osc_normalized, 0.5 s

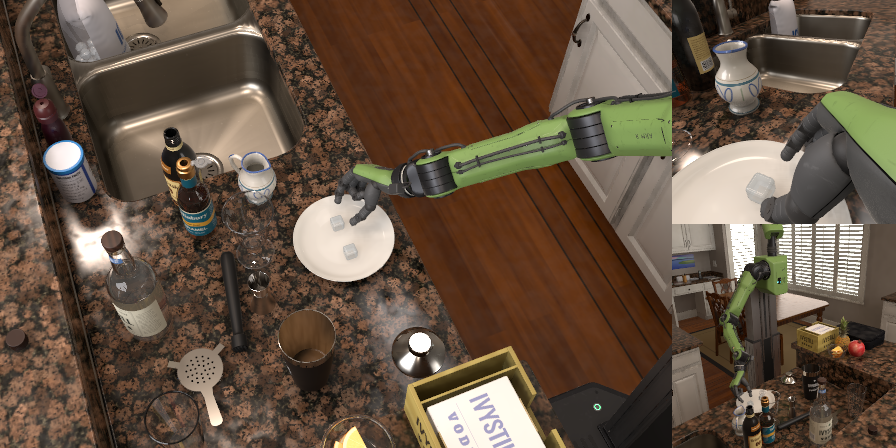R 466 -563 956, 58 10 -81, 16 -99 0, 26, tips 15 18 125, 15 75 126, 6 43 74, -10 40 66. Camera 788 259 2318, -18 -50 -85, -93 36 -1

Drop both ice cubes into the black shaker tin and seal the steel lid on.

[0.122, 0.031, -0.136, 0.003, -0.001, 0.044, 0.45, 0.000, 0.000, 0.000, 0.000, 0.000, 0.000, 0.000, 0.000, 0.000, 0.000, 0.000, 0.000]
